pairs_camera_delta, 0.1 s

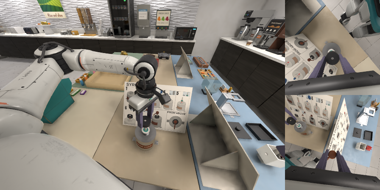R 346 127 212, 0 54 84, 100 0 0, 32. L 12 119 445, 0 77 64, -68 47 -56, 55. Base. Head 30 40. Camera 594, 0 -77 -64

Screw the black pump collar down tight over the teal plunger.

R: position x=-1 y=+0 z=+0 grip=-10 | L: position x=+5 y=+5 z=+6 rotation rx=+0.0 ry=-1.1 rz=-1.0 grip=-10 | head pan=-0.1 tilt=+0.0
